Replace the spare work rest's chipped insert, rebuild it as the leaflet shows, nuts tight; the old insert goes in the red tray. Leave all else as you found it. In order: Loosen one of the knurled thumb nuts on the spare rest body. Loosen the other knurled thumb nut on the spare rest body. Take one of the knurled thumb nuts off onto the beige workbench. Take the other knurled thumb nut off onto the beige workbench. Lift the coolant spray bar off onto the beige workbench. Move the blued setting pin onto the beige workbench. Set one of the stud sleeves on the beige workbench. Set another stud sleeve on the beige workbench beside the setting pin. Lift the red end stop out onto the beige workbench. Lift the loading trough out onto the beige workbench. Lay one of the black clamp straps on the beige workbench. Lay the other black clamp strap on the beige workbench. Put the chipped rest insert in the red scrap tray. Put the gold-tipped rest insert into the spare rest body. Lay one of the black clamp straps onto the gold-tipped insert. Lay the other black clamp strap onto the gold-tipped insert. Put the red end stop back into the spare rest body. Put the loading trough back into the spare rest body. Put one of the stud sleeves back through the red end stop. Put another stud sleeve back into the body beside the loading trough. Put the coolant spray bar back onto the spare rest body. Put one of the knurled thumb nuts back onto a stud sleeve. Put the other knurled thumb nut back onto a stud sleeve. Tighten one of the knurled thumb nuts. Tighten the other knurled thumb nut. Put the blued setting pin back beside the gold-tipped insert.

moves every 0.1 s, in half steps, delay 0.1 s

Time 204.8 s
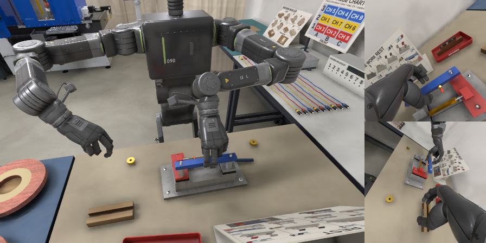C539 R432612356500600500598500479043t515518625i523575625m506576625r490540566l478539559e366559423 L515616352500600498484502599036t515479624i524428625m506428626r490460566l479461559e586567409

R548574594498526500500 L581470571500510500500
R547584588498524498500 L597506584502512500500e602502579
R539594568500518498500 L602526587502512500500i500499500e605508596
R525586543500512500500 L601534585502512498500e593510604
R512566522500506500500 L599538585502514498500e589512619
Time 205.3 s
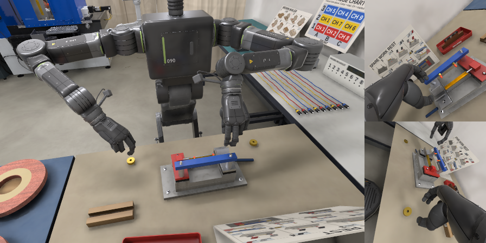C539 R442632377500600500592500460044t515517625i523576625m506577625r490540566l478539559e362563432 L535609369499600498492502600044t514482625i524424626m506424626r490460566l479461559e607564425

R505536509 L597536584502514500500e582504634
L600536587502512500500
R500502502 L597542584502512500500
L591554581502512500500
L577572569500510500500
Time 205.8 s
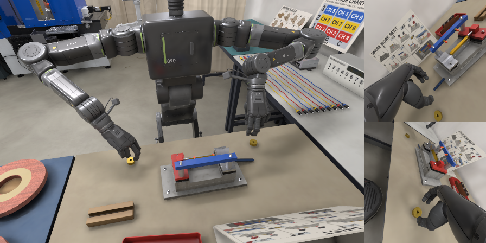C539 R444642380500600500591500458044t515517625i523576625m506577625r490540566l478539559e363565430 L560619390500600499504501600044t515483625i524424626m506424626r490460566l479461559e627566459

L558590549500506500500
L534588528502504500500
L516570513
L506540503
L500516500
